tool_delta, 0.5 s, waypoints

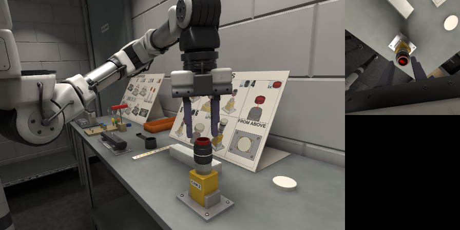R 53 125 403, 1 100 1, 100 -1 -1, 39. Base. Camera 289, -1 22 98, 100 6 0

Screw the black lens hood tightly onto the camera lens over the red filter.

R589460496500501412521 B500500500
